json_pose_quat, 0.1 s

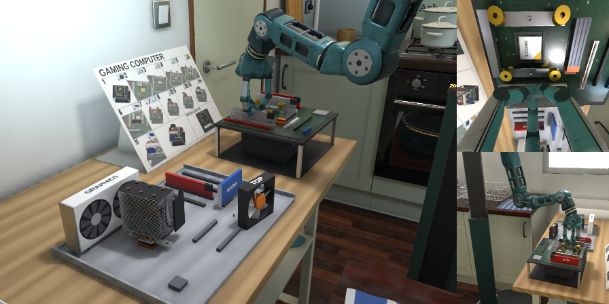R 357 -302 143, 1 2 -100, -45 89 2, 0, tips 0 -5 150, 5 3 152, -12 7 151. Base. Camera 434 757 488, -1 -91 -41, -100 1 0
{"arm": {"position": [0.357, -0.302, 0.143], "rotation": [0.007, -0.230, 0.973, 0.010], "gripper": 0.000, "thumb": [0.000, -0.005, 0.150], "index": [0.005, 0.003, 0.152], "middle": [-0.012, 0.007, 0.151]}, "base": [0.000, 0.000, 0.000]}

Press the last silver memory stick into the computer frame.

{"arm": {"position": [0.357, -0.301, 0.133], "rotation": [0.006, -0.229, 0.973, 0.013], "gripper": 0.040, "thumb": [0.000, 0.022, 0.130], "index": [-0.030, -0.018, 0.115], "middle": [0.024, -0.014, 0.119]}}
